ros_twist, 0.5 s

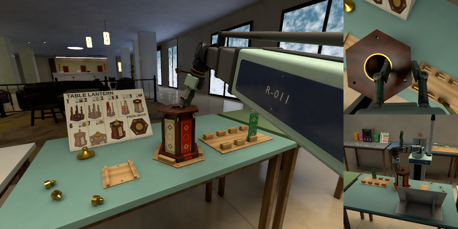R 716 -152 225, 35 20 -91, 50 -87 0, 52. Camera 102 209 365, 87 -42 -26, -43 -90 -2

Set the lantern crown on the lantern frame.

twist: {linear: {x: 0.000, y: 0.000, z: -0.001}, angular: {x: 0.01, y: 0.00, z: 0.00}}
gripper: {position: 0.044}
